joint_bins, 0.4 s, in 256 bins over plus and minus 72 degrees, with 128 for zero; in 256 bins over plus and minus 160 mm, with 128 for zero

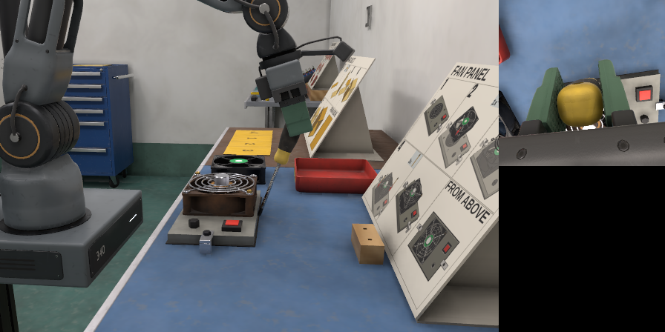R joints 1 9 105 1 49 -3, 521 -9 165, 30 0 -95, 1 -100 0, 32. Torso joints 398. Base. Camera 503 -768 288, -8 97 -25, 100 9 1

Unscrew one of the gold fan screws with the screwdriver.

128 127 127 128 135 128 79 128 128 128 128
